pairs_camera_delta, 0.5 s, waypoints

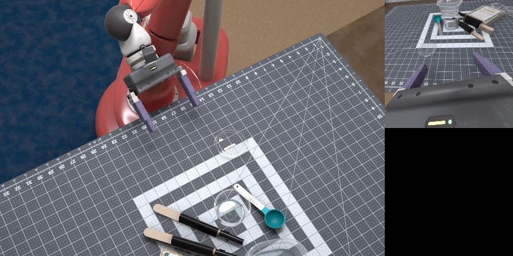R -42 -31 1132, 48 87 11, -77 48 -43, 110. Camera 1836, 3 -46 -89

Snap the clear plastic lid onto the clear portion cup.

position x=+123 y=+39 z=+1 rotation rx=+16.9 ry=-9.4 rz=-6.0
